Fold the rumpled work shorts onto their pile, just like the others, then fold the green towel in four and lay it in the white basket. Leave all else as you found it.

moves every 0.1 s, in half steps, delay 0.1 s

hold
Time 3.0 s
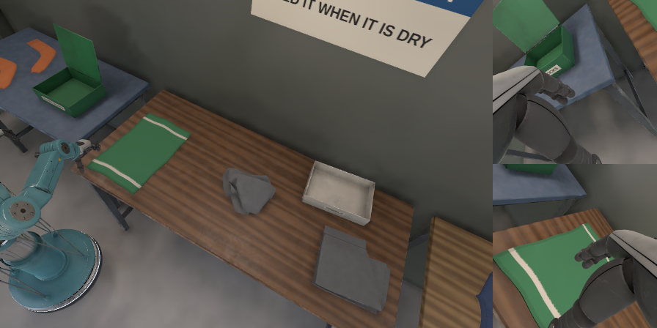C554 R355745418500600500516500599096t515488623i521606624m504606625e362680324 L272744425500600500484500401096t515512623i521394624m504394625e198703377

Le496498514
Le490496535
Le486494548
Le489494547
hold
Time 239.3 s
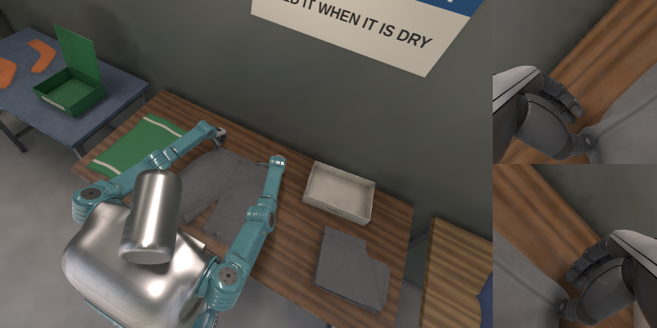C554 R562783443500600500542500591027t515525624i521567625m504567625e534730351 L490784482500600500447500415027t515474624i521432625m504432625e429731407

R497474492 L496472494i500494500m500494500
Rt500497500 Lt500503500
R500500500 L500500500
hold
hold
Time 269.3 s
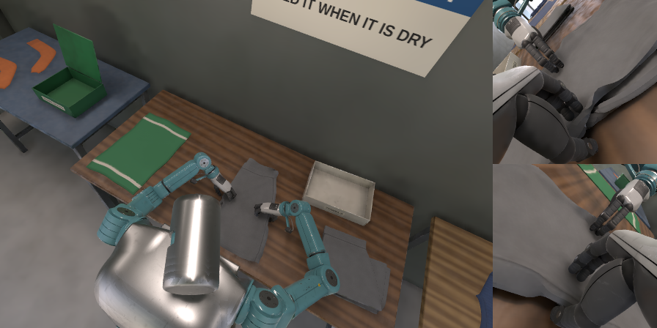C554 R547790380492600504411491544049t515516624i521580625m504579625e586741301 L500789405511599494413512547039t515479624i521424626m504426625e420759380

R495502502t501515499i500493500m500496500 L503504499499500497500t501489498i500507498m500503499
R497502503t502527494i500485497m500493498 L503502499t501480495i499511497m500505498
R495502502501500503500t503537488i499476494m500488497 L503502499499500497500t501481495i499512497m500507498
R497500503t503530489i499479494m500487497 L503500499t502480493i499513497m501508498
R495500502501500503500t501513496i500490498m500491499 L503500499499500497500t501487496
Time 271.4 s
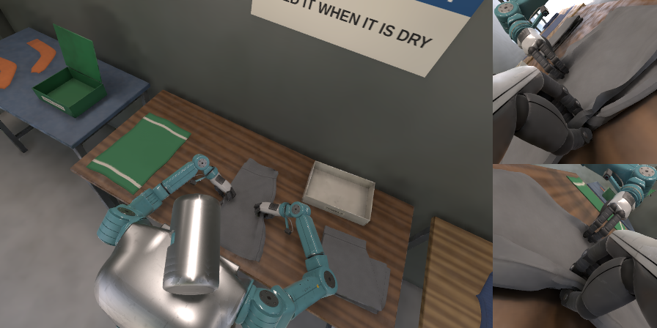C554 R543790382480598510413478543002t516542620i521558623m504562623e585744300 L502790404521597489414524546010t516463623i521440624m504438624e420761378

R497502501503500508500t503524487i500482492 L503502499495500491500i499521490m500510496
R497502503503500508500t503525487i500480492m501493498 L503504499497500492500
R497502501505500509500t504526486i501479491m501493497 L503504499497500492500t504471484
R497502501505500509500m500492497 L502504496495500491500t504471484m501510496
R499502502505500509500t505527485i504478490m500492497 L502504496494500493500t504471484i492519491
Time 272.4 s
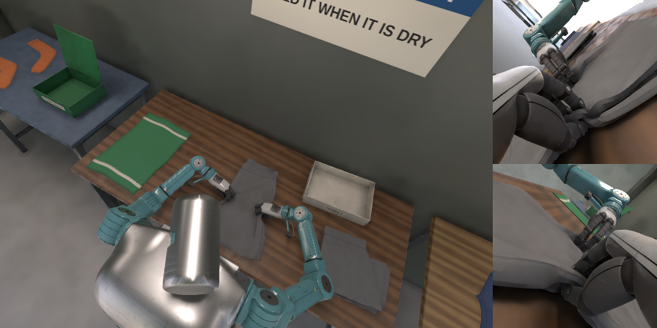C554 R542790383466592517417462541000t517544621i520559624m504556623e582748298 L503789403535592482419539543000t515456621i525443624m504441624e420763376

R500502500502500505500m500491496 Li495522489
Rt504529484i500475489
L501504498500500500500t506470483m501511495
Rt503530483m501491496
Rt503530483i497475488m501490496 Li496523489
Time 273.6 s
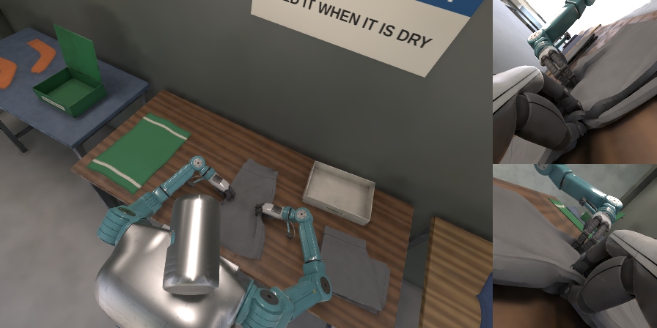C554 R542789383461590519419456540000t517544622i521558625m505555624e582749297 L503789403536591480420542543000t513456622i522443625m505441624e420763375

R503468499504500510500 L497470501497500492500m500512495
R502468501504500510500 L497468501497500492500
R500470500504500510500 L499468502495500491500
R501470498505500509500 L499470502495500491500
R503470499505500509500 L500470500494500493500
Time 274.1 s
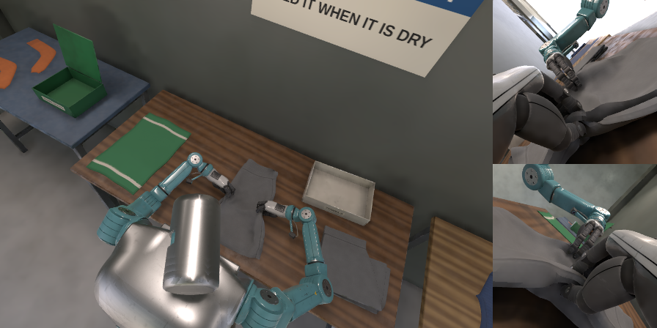C554 R542781383453586523423448538000t517544622i521558625m505555624e583749295 L503781403543587477423549541000t512456622i522443625m504441624e419762376

R503470499504500510500e509494495 L498468499496500494500
R503470499504500510500 L497468501497500492500
R503476499503500508500 L497476501
R500488500 L500488500497500497500
hold
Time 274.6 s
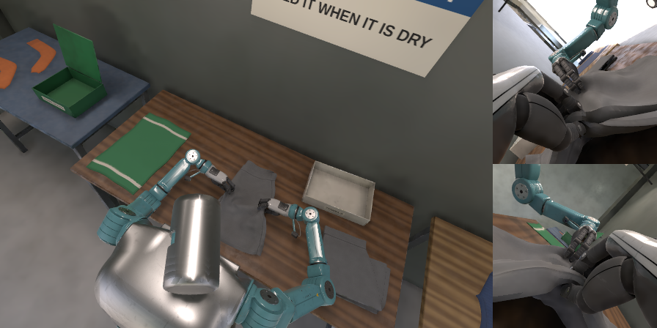C554 R542773382447581526427441536000t517544622i521559625m505555624e584748294 L503773403548584474426554540000t512456622i522443625m504441624e419762377

hold
hold
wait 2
R500494500e492502499 L500496500
R498482499503500499500e480502500 L500482500502500501500e502482496
R498466499e471492501 L498466499e502464496
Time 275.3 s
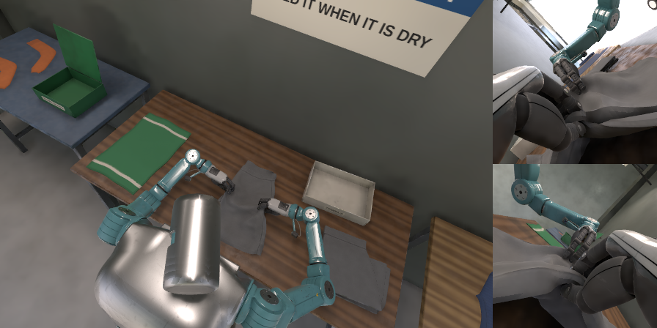C554 R542773383447581526428441536000t517544622i521559625m505555624e582749294 L503773403548584474426555539000t512456622i522443625m504441624e419761376

R501452498e469480502 L498452499e502452496
R501442498e472472505 L500444500501500498500e501446498
R500448500e476468505 L500446500e503448499
R500456500e480464507 L500454500e503450497
R500458500e481462505 L500458500e503450497
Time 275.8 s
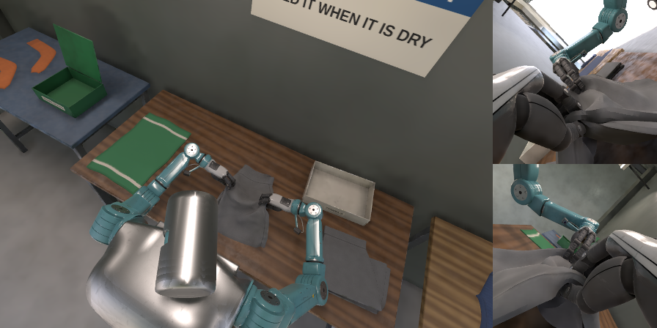C554 R542761382447581527427441535000t517544622i521558625m505555624e576743295 L503761403548584475426555540000t512456622i522443625m504441624e420750376

R500456500e481462505 L500456500e503450497
R500458500e481462505 L500458500i498523489e503452497
R500458500e481462505 L500458500e504452495
R500460500e480462507 L500460500e504452495
R500470500498500499500e478464506 L500470500499500502500e505454493
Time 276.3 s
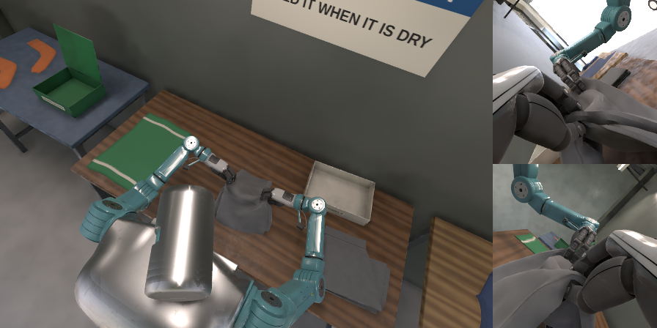C554 R542750383447581527427441535000t517544622i521558625m505555624e571733296 L503750403548584475426555540000t512456622i521443625m504441624e421737375

R500486500e480480507 L500486500e504472495
hold
hold
hold
hold
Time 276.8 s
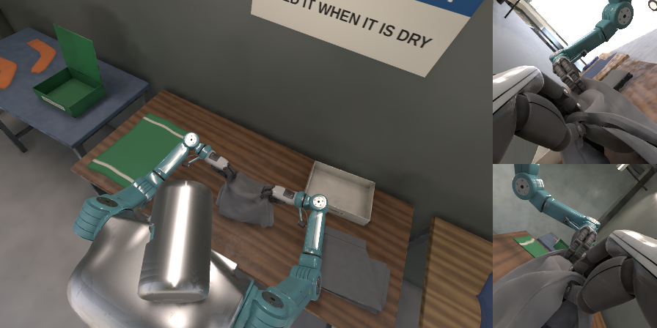C554 R542746382447581526427441536000t517544622i521558625m505555624e567729297 L503746403548584474426554540000t512456622i521443625m504441624e422731374

hold
hold
hold
hold
hold
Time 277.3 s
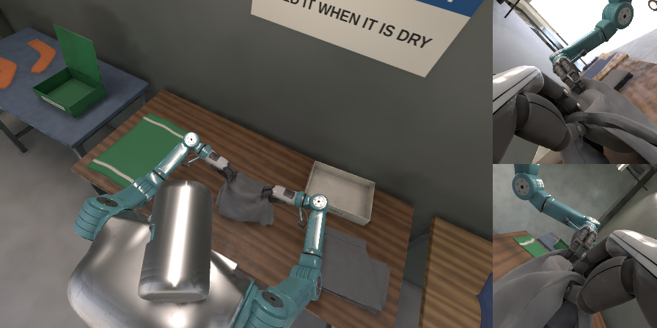C554 R542746382448581526427442536000t517544622i521558625m505555624e568729297 L503746403548584474426554540000t512456622i521443625m504441624e422731374

hold
hold
hold
hold
hold
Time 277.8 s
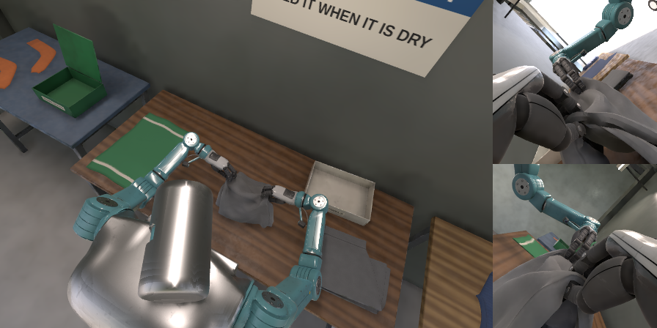C554 R542746382448581526427442536000t517544622i521558625m505555624e568729297 L503746403548584474426554540000t512456622i521443625m504441624e421731374

hold
hold
hold
hold
hold
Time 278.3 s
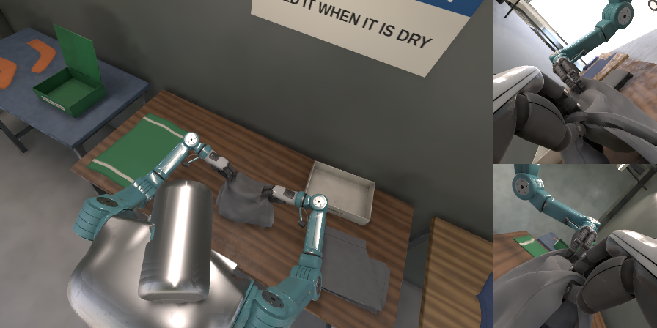C554 R542746382448581526427442536000t517544622i521558625m505555624e568729297 L503746403548584474426554540000t512456622i521443625m504441624e421731374

hold
hold
hold
R502476501504502500500 L499476502502500494500
R505454504512502498500 L498454506507500490500
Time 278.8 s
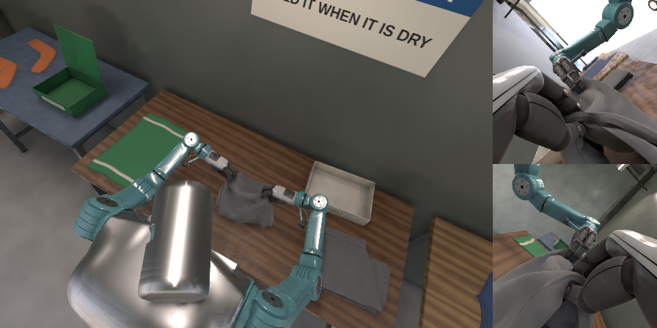C554 R542746382448581526427442536000t517544622i521558625m505555624e568729297 L503746403548584474426554540000t512456622i521443625m504441624e421731374

R507442505514504497500 L499442506508500486500
R505442504512504498500 L499444506508498486500
R505442504512504498500 L499444506508498486500
R505444504514502497500 L499444506508500486500
R507444505516502498500 L501444507508500486500
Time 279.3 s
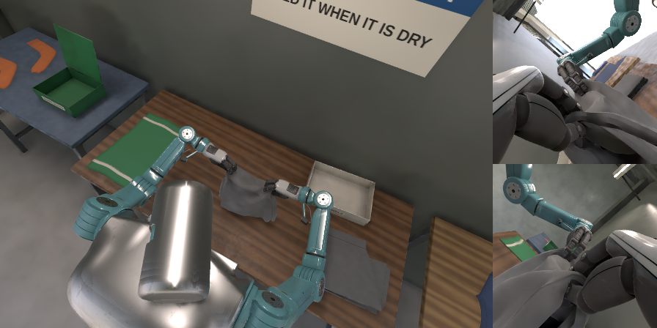C554 R543733384450579536427439532000t517544622i521558625m505555624e570728297 L503733405557580480432559543000t512456622i521443625m504441624e421730375

R508444506516502498500 L502444510510500487500i499524488
R508444508516502498500 L504444510510500487500
R508446508516502498500 L502446510510500487500t508469483
R508444508518502499500 L502444510513500486500
R506448507516502498500 L502448510512500488500
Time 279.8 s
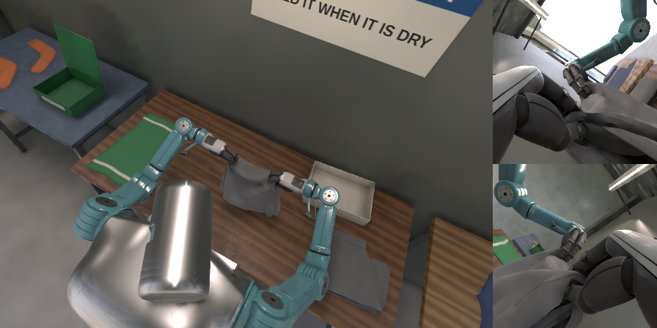C554 R545718386452574547426437524000t517544622i521559625m505555624e572725298 L504718408566574487439563548000t512456622i520443625m504441624e422727378

R503468503512502498500 L502468505508500492500i499524488
R502488501
L500498500t508469482
Lm500513494
hold
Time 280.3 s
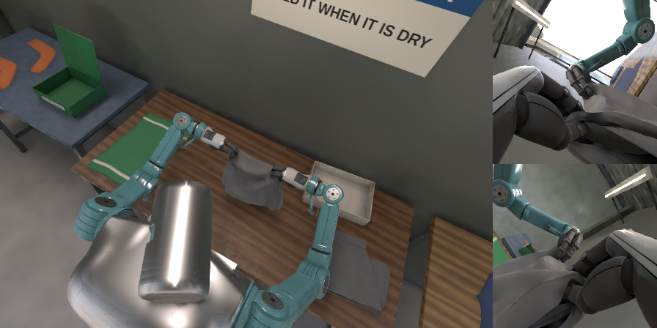C554 R546711387454570554426436520000t517544622i521559625m505555624e572724299 L505711409570571491443564552000t512456622i522443625m504441625e423726380

hold
hold
hold
hold
hold
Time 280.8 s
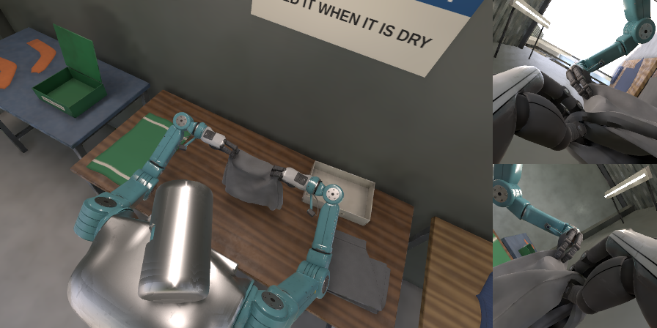C554 R546711387454570554426436520000t517544622i521559625m505555624e572724299 L505711409570571491443564552000t512456622i522443625m503441625e423726380

hold
hold
hold
hold
hold
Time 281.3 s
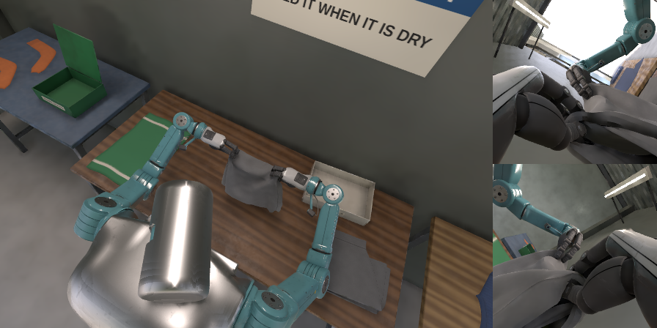C554 R546711387453570554426436520000t517544622i521559625m505555624e572724299 L505711409570571491443564552000t512456622i522443625m503441625e423726380

hold
hold
hold
hold
hold
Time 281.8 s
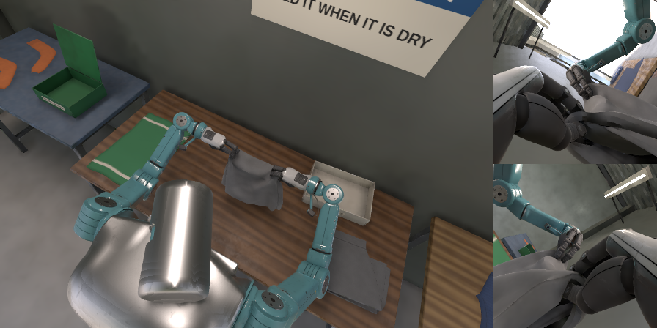C554 R546711387454570554426436520000t517544622i521559625m505555624e572724299 L505711409570571491443564552000t512456622i522443625m503441625e423726380

hold
hold
hold
hold
hold
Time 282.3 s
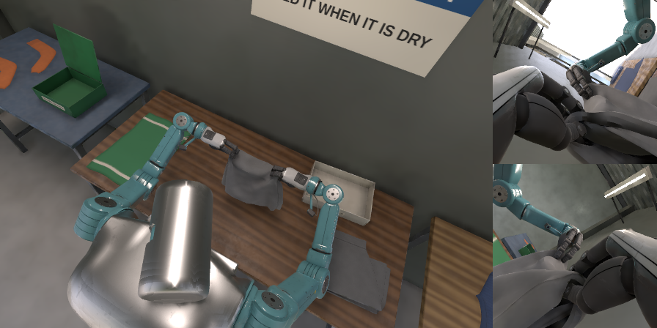C554 R546711387454570554426436520000t517544622i521559625m505555624e572724299 L505711409570571491443564552000t512456622i522443625m503441625e423726380

hold
hold
hold
hold
hold
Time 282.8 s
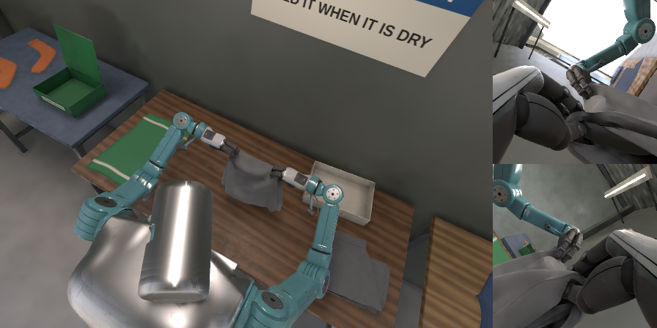C554 R546711387454570554426436520000t517544622i521559625m505555624e572724299 L505711409570571491443564552000t512456622i522443625m503441625e423726380

hold
hold
hold
hold
hold
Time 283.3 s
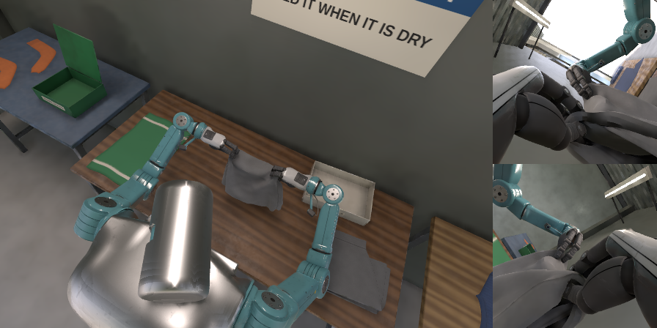C554 R546711387454570554426436520000t517544622i521559625m505555624e572724299 L505711409570571491443564552000t512456622i522443625m503441625e423726380

hold
hold
hold
hold
hold
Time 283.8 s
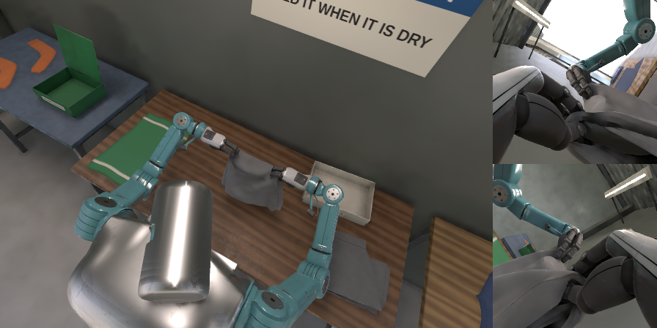C554 R546711387454570554426436520000t517544622i521559625m505555624e572724299 L505711409570571491443564552000t512456622i522443625m503441625e423726380

hold
hold
hold
hold
hold
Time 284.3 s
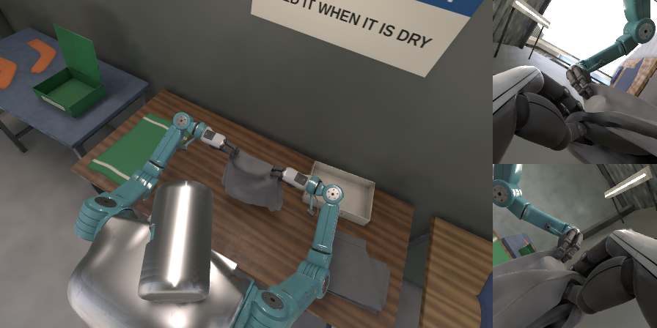C554 R546711387454570554426436520000t517544622i521559625m505555624e572724299 L505711409570571491443564552000t512456622i522443625m503441625e423726380

hold
hold
hold
hold
hold
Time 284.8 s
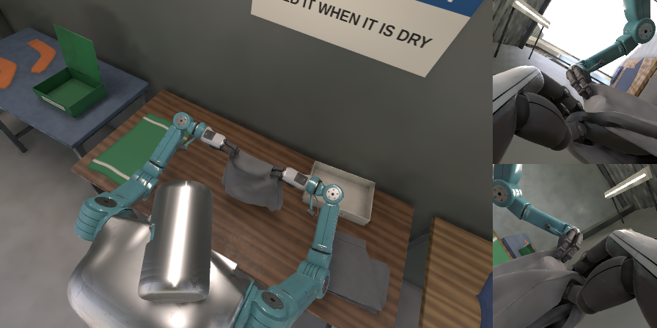C554 R546711387454570554426436520000t517544622i521559625m505555624e572724299 L505711409570571491443564552000t512456622i522443625m503441625e423726380

hold
hold
hold
hold
hold
B500496500
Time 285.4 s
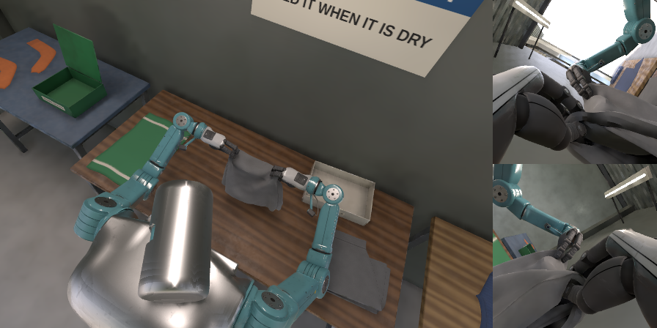C554 R546711387454570554426436520000t517544622i521559625m505555624e572724299 L505711409570571491443564552000t512456622i522443625m503441625e423726380

B499488501
B499480503
B498472504
B498465505
B497459506
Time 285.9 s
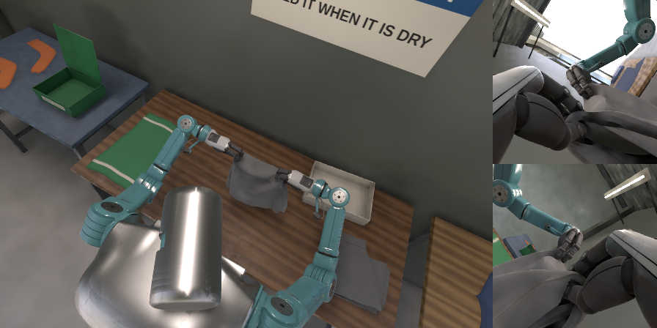C554 R552711384453570554426436519000t517544622i521559625m505555624e579724296 L510711405570571491442564551000t512456622i522443625m503441625e429726375

B497453507
B497447508
B497442508
B496438509
B496435509
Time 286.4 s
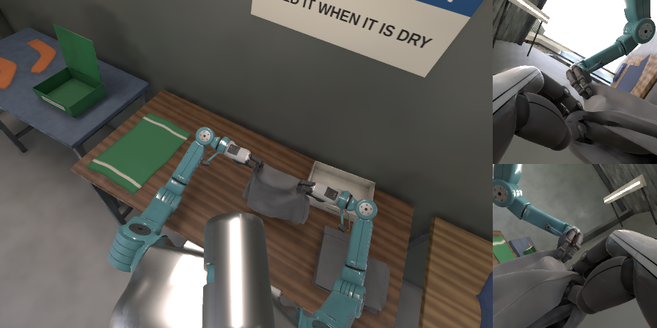C554 R572711372452570552425436517000t517544622i521559625m505555624e602724285 L530711393571571493441564550000t512456622i522443625m503441625e450726360

B496432510
B496430510
B496430510
B496430510
B496431510
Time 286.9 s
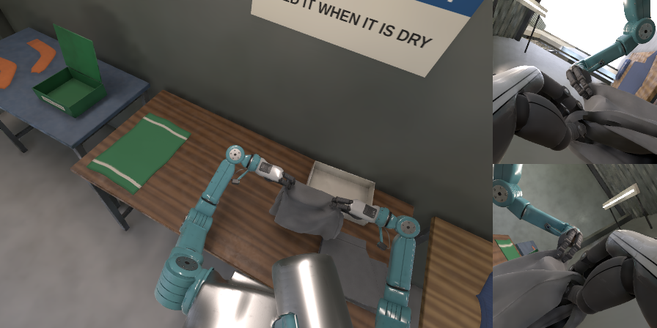C554 R602711357450570550425436514000t517544622i521559625m505555624e634724270 L559711375571571496439564547000t512456622i522443625m503441625e479726340

B496433509
B497436509
B497439509
B497443508
B497449507
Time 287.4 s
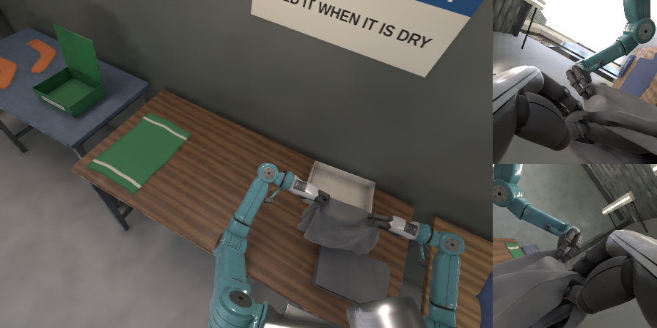C554 R630711343448570549424436512000t517544622i521559625m505555624e666724258 L587711360571571499437564545000t512456622i522443625m503441625e509726322

B497455506
B497461506
B498467505
B498474504
B499482502
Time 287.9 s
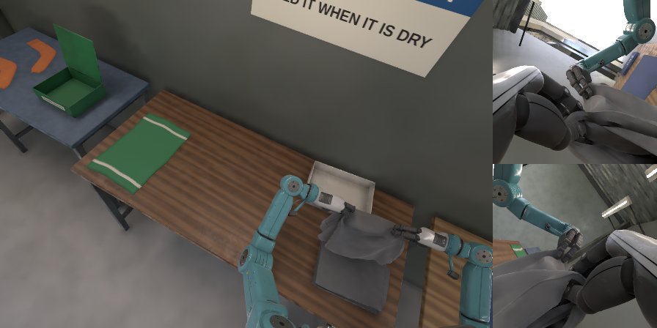C554 R649711334447570547424436510000t517544622i521559625m505555624e687724250 L606711351571571500436564544000t512456622i522443625m503441625e528726310

B500490501
hold
hold
hold
hold
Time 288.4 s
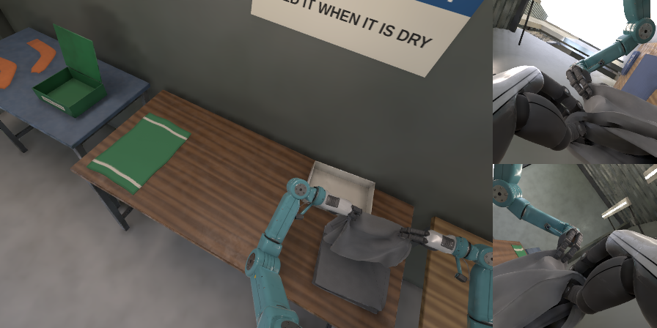C554 R653711333447570547424436510000t517544622i521559625m505555624e691724249 L609711349571571501436564543000t512456622i522443625m503441625e532726308

hold
hold
hold
hold
hold
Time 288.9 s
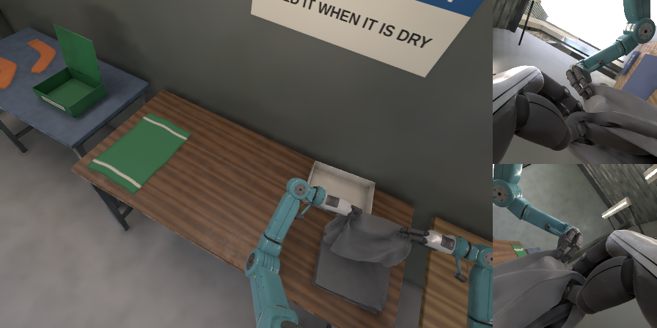C554 R653711333447570547424436510000t517544622i521559625m505555624e691724249 L610711349571571501436564543000t512456622i522443625m503441625e533726308

hold
hold
hold
hold
hold
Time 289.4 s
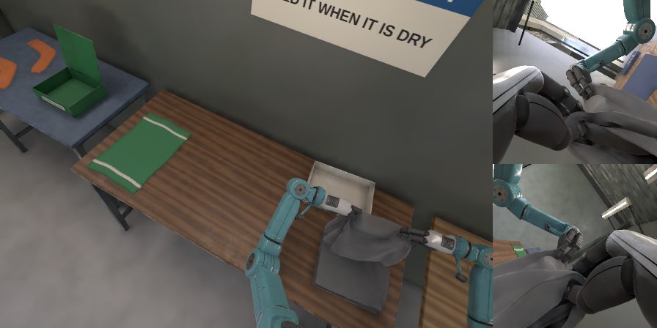C554 R654711333447570547424436510000t517544622i521559625m505555624e692724249 L610711349571571501436564543000t512456622i522443625m503441625e533726308

hold
hold
hold
hold
hold
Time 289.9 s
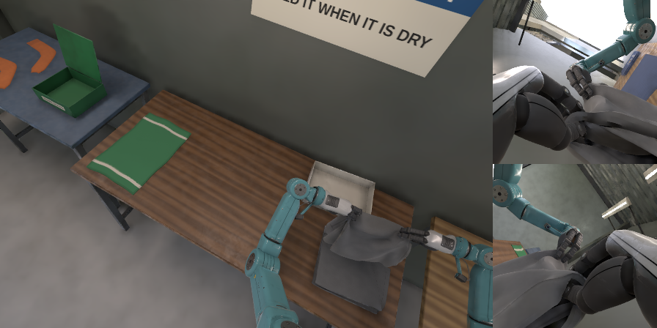C554 R654711333447570547424436510000t517544622i521559625m505555624e692724249 L610711349571571501436564543000t512456622i522443625m503441625e533726308

hold
hold
hold
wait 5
R511506511505500498500 L511508511505500498500
R519514521508500497500 L519516521510500498500
